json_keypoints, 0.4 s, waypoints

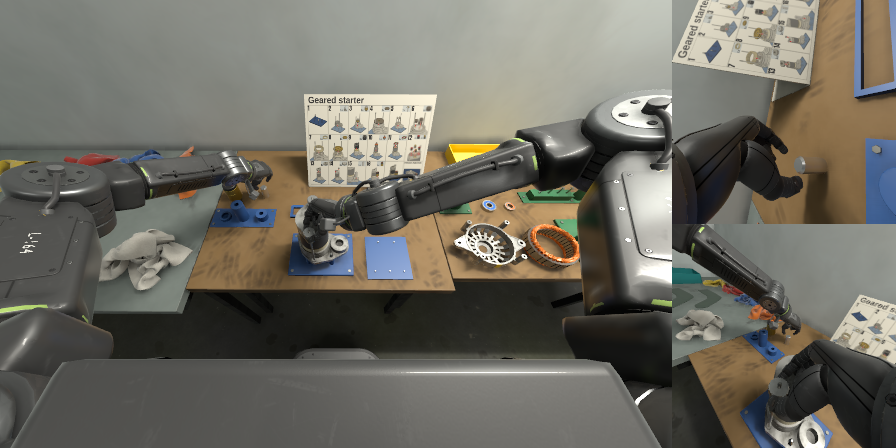R 386 59 205, -21 45 -87, 91 41 0, 11, tips 12 22 104, 14 54 105, 5 37 61, -8 34 55, -18 33 49. L 665 252 66, 23 29 -93, -79 62 0, 21, tips 13 -16 104, 13 -63 106, 5 -37 63, -8 -34 56, -18 -33 50. Base. Head 0 56. Camera 126 1 626, 56 0 -83, 0 -100 0
{"right": {"points": [411.6, 4.4, 309.2, 372.4, 52.4, 205.2, 400.6, 65.2, 205.1], "thumb": [12.4, 22.0, 103.9], "index": [14.2, 54.3, 105.4], "middle": [5.2, 36.9, 60.9], "ring": [-8.0, 34.3, 54.6], "little": [-18.0, 33.1, 48.9]}, "left": {"points": [637.5, 217.3, 177.7, 649.4, 265.0, 66.4, 681.6, 239.7, 66.5], "thumb": [12.6, -16.3, 104.1], "index": [12.8, -62.7, 105.7], "middle": [5.5, -36.9, 62.7], "ring": [-8.5, -34.2, 55.8], "little": [-18.2, -32.7, 50.4]}, "base": [0.0, 0.0, 0.000], "head": [0.000, 0.978]}

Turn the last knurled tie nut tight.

{"right": {"points": [389.7, -1.2, 309.0, 374.5, 57.9, 205.2, 394.5, 59.7, 205.2], "thumb": [17.1, 56.7, 88.2], "index": [19.9, 20.2, 86.2], "middle": [5.3, 36.9, 56.5], "ring": [-8.4, 34.2, 51.2], "little": [-16.9, 33.1, 46.4]}, "left": {"points": [637.2, 217.5, 178.0, 649.3, 265.1, 66.7, 681.2, 240.0, 66.8], "thumb": [12.5, -16.1, 103.8], "index": [12.8, -62.6, 105.7], "middle": [5.5, -36.9, 63.0], "ring": [-8.5, -34.3, 55.9], "little": [-17.9, -32.7, 49.5]}, "base": [0.1, 0.0, 0.000], "head": [0.001, 0.976]}
